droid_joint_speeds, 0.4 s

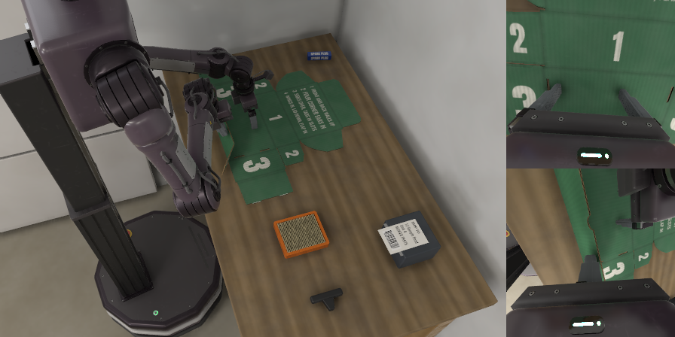R joints 12 19 -68 100 -8 -83 4, 337 18 80, 30 -4 -95, 91 -28 30, 0. L joints 6 4 -21 76 -17 -73 28, 468 103 16, 11 -2 -99, -16 -99 0, 110. Torso joints 940. Base. Camera 8 -862 1235, 25 51 -82, 90 -44 0

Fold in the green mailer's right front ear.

[-0.31, 0.33, -0.08, 0.56, 0.32, -0.18, 0.43, 1.00, 0.00, 0.00, 0.00, 0.00, 0.00, 0.00, 0.00, 0.00, 0.000, 0.000, 0.000, 0.000]
